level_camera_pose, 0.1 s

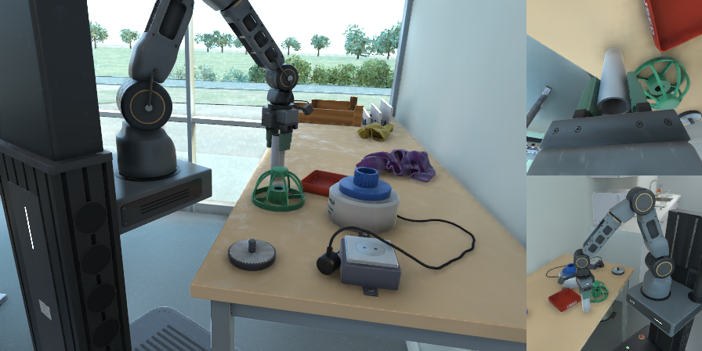R 54 267 1028, 1 100 0, 68 -1 -73, 38. Base. Camera 382, 1 33 94, 100 -4 0
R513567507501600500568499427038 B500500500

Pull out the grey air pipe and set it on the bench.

R513570508501600500567499426001
